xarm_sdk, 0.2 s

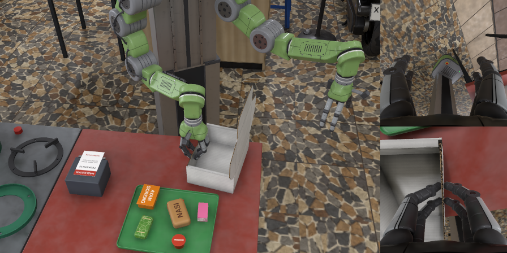R 325 -119 68, 0 0 -100, -62 -78 0, 1, tips 18 -10 147, 18 7 147, -18 7 147, -18 -10 147. L 405 386 145, 1 0 -100, 57 -82 0, 126, tips 18 74 147, 18 -74 147, -18 -74 147, -18 74 147. Base. Camera 1348 -449 1179, -70 22 -68, 33 94 -4
right.set_servo_cartesian([325.4, -119.3, 68.4, 180.0, 0.0, -38.3])
right.set_gripper_position(8)
right.move_thumb(18.4, -9.8, 146.8)
right.move_index(18.4, 7.4, 147.1)
right.move_middle(-18.4, 7.4, 147.0)
right.move_ring(-18.4, -9.6, 147.2)
left.set_servo_cartesian([405.1, 386.1, 145.4, 179.8, -0.2, 34.8])
left.set_gripper_position(850)
left.move_thumb(18.4, 74.0, 146.6)
left.move_index(18.4, -74.1, 146.5)
left.move_middle(-18.4, -74.1, 146.5)
left.move_ring(-18.4, 74.1, 146.5)
base.move(0.0, 0.0, 0.0)

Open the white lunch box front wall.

right.set_servo_cartesian([325.6, -119.5, 79.0, 180.0, 0.0, -38.3])
right.set_gripper_position(27)
right.move_thumb(18.4, -11.0, 145.7)
right.move_index(18.4, 9.4, 146.1)
right.move_middle(-18.4, 9.4, 146.0)
right.move_ring(-18.4, -10.7, 146.2)
left.set_servo_cartesian([405.0, 386.1, 145.4, 179.8, -0.3, 34.8])
base.move(-0.2, 0.1, 0.0)
